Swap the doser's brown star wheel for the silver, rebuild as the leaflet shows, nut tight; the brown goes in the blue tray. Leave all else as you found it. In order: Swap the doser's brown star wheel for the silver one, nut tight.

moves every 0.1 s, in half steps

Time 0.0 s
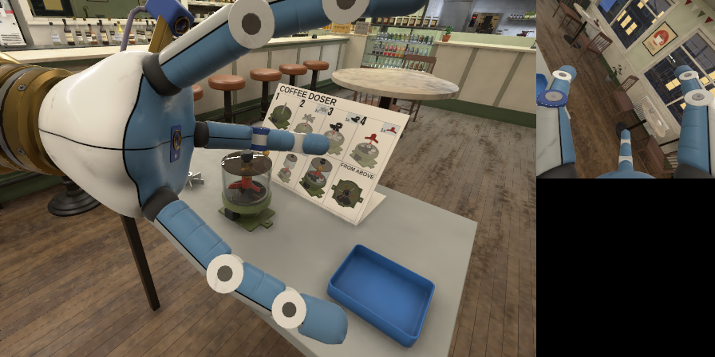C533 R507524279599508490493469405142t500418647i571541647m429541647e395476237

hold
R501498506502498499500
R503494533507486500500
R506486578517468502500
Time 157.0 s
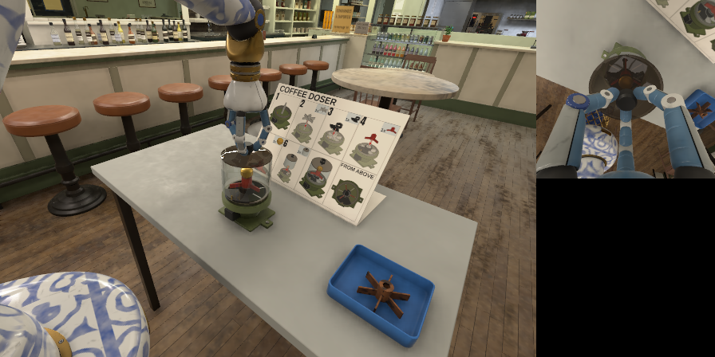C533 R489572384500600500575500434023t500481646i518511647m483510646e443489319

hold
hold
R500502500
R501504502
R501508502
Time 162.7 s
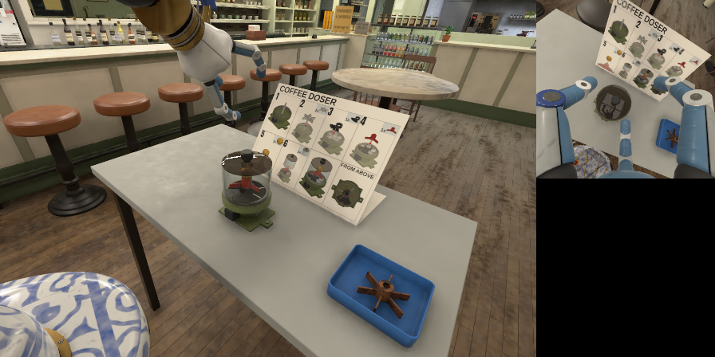C533 R485539378539566564578513439089t500447647i546526647m454526647e422475269

hold
hold
hold
hold
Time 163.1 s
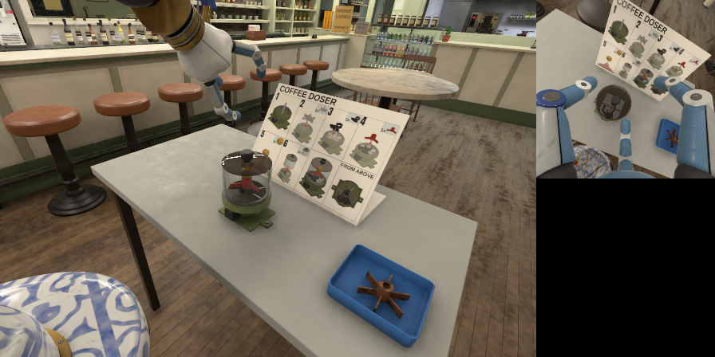C533 R485539378539566564578513439089t500447647i546526647m454526647e422475269

done
